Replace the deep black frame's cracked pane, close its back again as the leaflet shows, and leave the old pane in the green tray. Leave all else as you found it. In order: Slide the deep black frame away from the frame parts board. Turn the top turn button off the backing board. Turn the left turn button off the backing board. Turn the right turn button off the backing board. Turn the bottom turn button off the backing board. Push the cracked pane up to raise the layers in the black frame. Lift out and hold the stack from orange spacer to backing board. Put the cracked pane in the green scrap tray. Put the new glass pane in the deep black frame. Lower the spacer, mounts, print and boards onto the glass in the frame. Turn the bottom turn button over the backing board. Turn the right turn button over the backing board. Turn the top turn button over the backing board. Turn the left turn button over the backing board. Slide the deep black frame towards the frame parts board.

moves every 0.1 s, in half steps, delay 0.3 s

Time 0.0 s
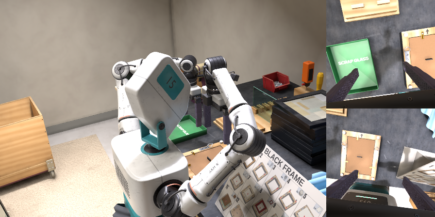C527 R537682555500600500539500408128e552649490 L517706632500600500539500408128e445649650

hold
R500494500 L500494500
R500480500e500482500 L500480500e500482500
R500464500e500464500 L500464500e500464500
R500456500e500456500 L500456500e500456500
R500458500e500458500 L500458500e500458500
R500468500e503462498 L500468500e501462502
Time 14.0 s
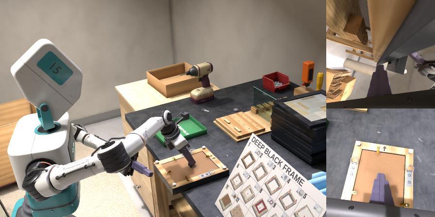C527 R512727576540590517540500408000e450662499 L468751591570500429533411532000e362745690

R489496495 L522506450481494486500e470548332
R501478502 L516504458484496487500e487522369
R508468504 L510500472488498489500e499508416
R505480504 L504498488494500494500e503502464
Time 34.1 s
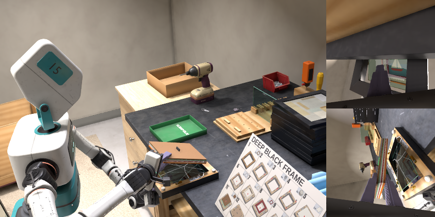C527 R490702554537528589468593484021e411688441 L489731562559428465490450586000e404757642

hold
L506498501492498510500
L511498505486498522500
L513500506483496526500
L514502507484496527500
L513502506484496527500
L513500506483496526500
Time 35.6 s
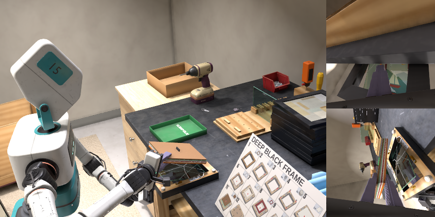C527 R490702554537528589468593484021e411688441 L494731564581445480499465594000e394763637

L486496493520504472500
L486496493520504472500
L484496494520504472500
L486498493521504474500
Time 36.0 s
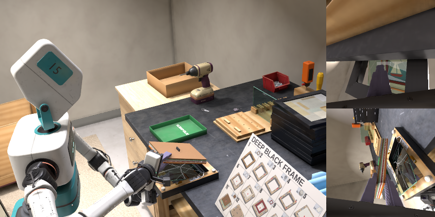C527 R489702554537528588468593484021e411688441 L491729563567433468493452587000e400759642

L486498493521504474500
L484496494520504472500
L484498494518504473500
L487502494518504476500
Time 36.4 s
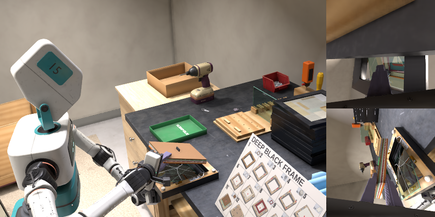C527 R489702554537528589468593484021e411688441 L487729561551427455485441579000e406755645

L492514496
L499526498501500504500
L502538499492500520500e484516491
L503546501486500529500e474522491
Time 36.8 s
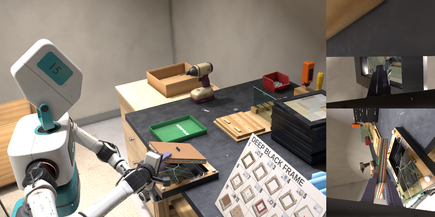C527 R489702554537528588468593484021e411688441 L484729560535426443474434571000e411750647

L497548499484500534500e464528493
L492542498483500535500e458530499
L478528496483500535500
L465516490484500534500
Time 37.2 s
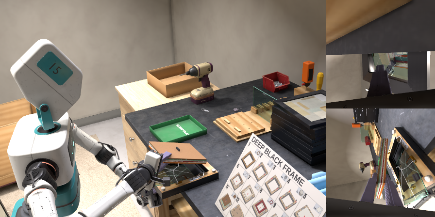C527 R489702554537528589468593484021e411688441 L484737560543427446482435574000e408753644

L457508490491500530500
L455502489497500524514
L457496493507502514507
L459490496519506507509
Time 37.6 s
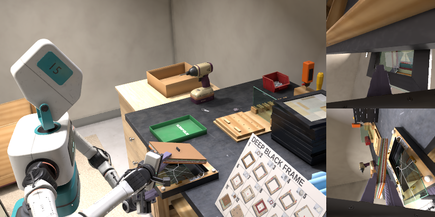C527 R489702554537528589468593484021e411688441 L479744559562435455499442582000e397760646

L461488499526508499500
L461486499532510493506
L464484500535510491500
L465482502537510490504
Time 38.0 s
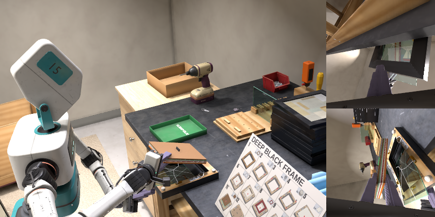C527 R489702554537528589468593484021e411688441 L469743557568448449509436577005e386762657

L463484503537510490500
L466482503536510493500
L474476505534512497500
L481470508532514498500
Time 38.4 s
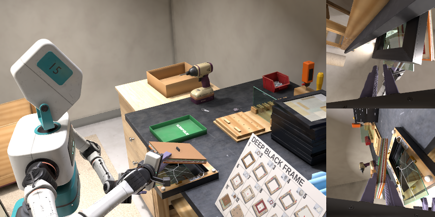C527 R489702554537528589468593484021e411688441 L462740557562458434509420559015e384758667

L492460510530516502500
L499452513529518507503
L503448515528520510500
L506452516526518509500e543476510
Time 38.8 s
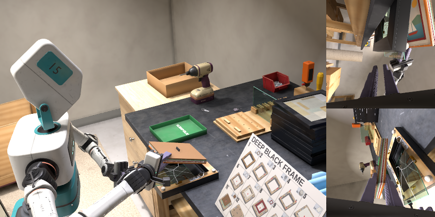C527 R489702554537528589468593484021e411688441 L456734558555476420511407535015e380753677

L505472511516510506500
hold
L500500500
hold
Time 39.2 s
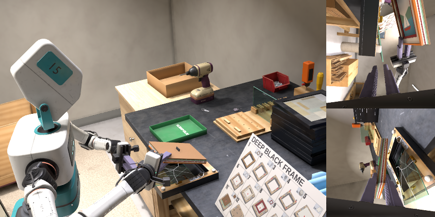C527 R489702554537528588468593484021e411688441 L457724562543497410520403512018e384750678

hold
hold
hold
hold
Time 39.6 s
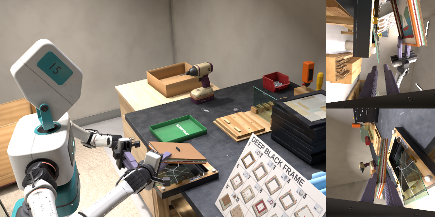C527 R489702554537528589468593484021e411688441 L457723562542500409521403510018e385749679

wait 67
L513502506500500500497
L528506513500500500495
L532508515
L531508513
L518504509
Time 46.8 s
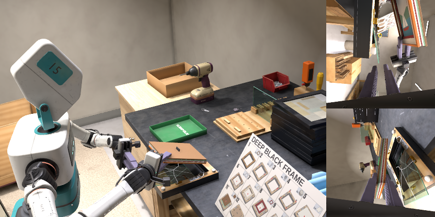C527 R489702554537528589468593484021e411688441 L458723563542500409521403510018e385749679

hold
L501500502
L500500500502500499486
L500500500
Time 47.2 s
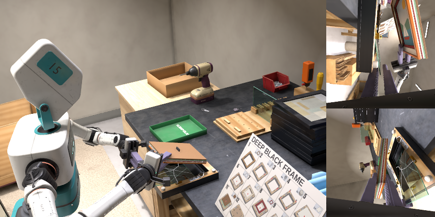C527 R489702554537528588468593484021e411688441 L464724565542500409521403510013e388747680

hold
hold
hold
hold
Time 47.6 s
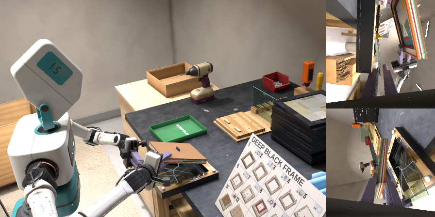C527 R489702554537528589468593484021e411688441 L464724565542500409521403509013e388747680

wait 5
R498476489 L497494499506500487500
R498452482503502498500 L494484499511498476500
R506428479504502495500 L497454509513490477500
R515416483506502494500 L505430526517480482500
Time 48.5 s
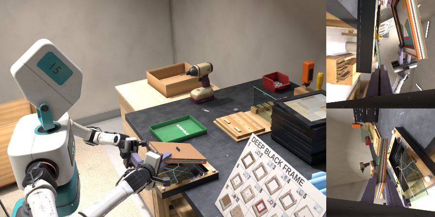C527 R489702554537528589467593484021e411688441 L464724565542500409520402509002e388747680

R530406494508504490500 L512434550516482487500
R542400506510508486500e523472513 L514454568513490494500
R549402513512508485500e529466519 L517478583513498501500
R551404512512508485500 L516492593515502504500
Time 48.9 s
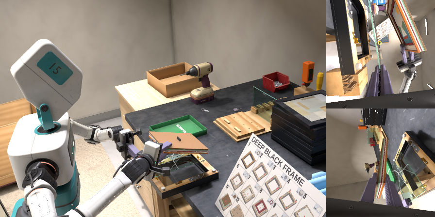C527 R492686549539525589470594486021e410687441 L464714569551504414505400498002e389745681

R550412503511512483500 L517496597513504506500
R544418494509516484500 L516496595513504506500
R534428482508518487500 L514496594513504506500
R528438469507520488500 L516496595514504507500
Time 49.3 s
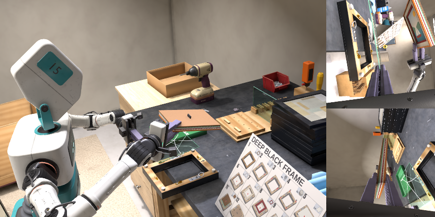C527 R503665552547515587479598494021e417680445 L468710588552515416507401487002e386732694

R519452453504524488500 L516496595514504507500
R511462440502528492500 L516496595513504506500
R503472428500532493500e455494479 L516496595513504506500
R498480422498534494500e454502478 L516496595514504507500
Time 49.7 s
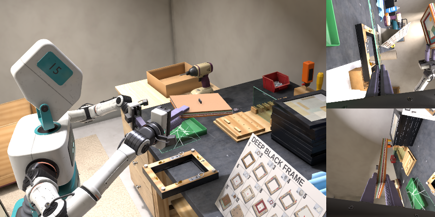C527 R510650546560507580488599501021e418675447 L471709610547527416513404476002e380723700

R495484417498534494500e458518477 L516498595514502507500
R494486415498534494500 L516500595514502507500
R494486427499528496500 L517500597514504507500
R497488445499520496500 L516500593514504507500
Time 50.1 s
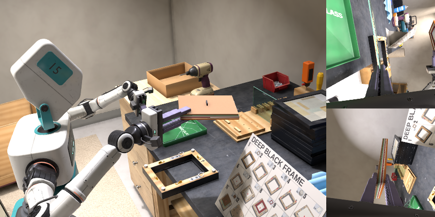C527 R511645528581504559494600502021e407675442 L474708634541540418517408464002e381716702

R498494468501512497500 L512502562511502505500
L506502523
hold
hold
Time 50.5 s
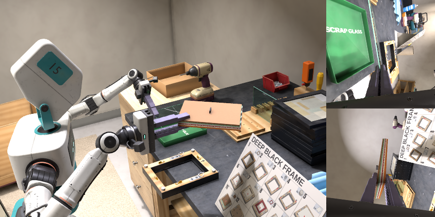C527 R510643516589503545496600502021e404679440 L477707651537548421521412456002e386712702

hold
hold
L502500499
hold
L502500499
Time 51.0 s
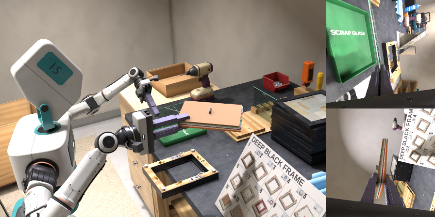C527 R510643515590503544496600502021e404679440 L477708652537550421521413455002e387712702

hold
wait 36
R498494479501508497500 L501542497
R496492457498518497500 L504582495
R491488436497526495500 L502568496
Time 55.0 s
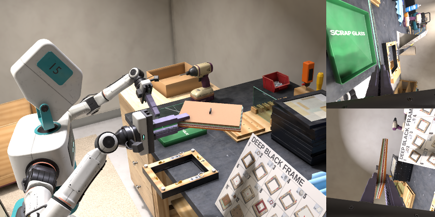C527 R510643515590503544496600502021e404679440 L478708652537550421521413455002e388712701

R491486422498530494500 L500532500502500499528
R493486428499526496500 L497510499
R494490451499520496500 L498504501503500501500
R496494476 L497512509514498507500
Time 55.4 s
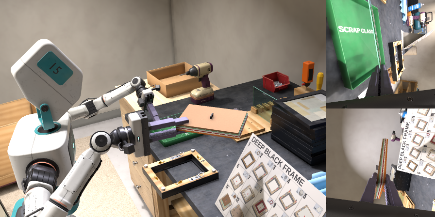C527 R509641504596502529498600501021e402681439 L478721651537549421521413456002e384717701

R499498491499502498500 L492522517528500513500
R501498497 L491524518532500515500
L491526518533500517500
L493522514532500515500
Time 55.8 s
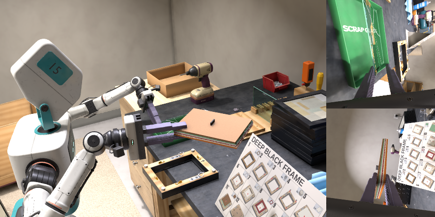C527 R508640495598501518499600500021e400683438 L477724653534560427525420446030e385714701

L495518511531500513500
L496518508531500513500
L496518508532500515500
L497518507531500513500
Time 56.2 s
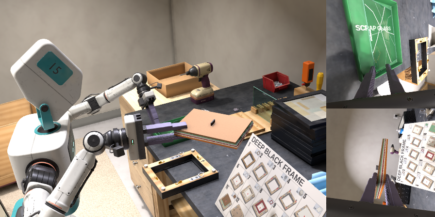C527 R508640495598501518499600500021e401683438 L476729656527577442533436431030e390711701

L497514507528500513500
L496500508521500510500
L496482508513500506500e517478493
L494448506513500506500e518448495
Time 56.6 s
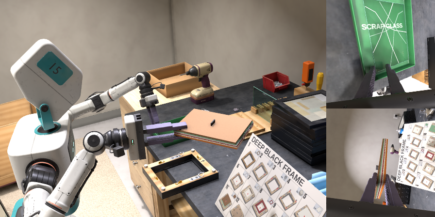C527 R508640495598501518499600500021e401683438 L475733658518590461539457418030e397707698

L492422503516502506500e520424494
Re500502500 L476438504519508504500e504432499
L460472512520514501500e485454510
L452490515522516500500e472470516
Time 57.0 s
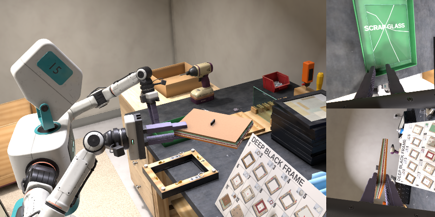C527 R508640495598501518499600500021e401683438 L474725659513595473541470414030e402700696

L450494514522518500500e468474517
L448496513522518500500e471478514
L453496512520518501500e474480512
R498498501 L469498508513512501500e481482508
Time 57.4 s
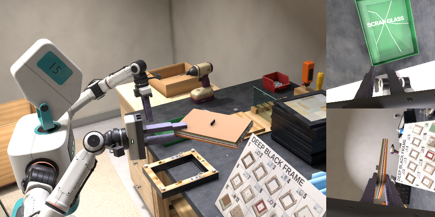C527 R508640495598501518499600500021e401683438 L465719662510599488531485406030e400689698

Le494492502
hold
hold
hold
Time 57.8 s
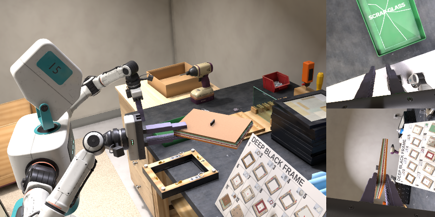C527 R508640495598501518499600500021e401683438 L457718664510599499521497402030e394684700

hold
hold
hold
L498500501
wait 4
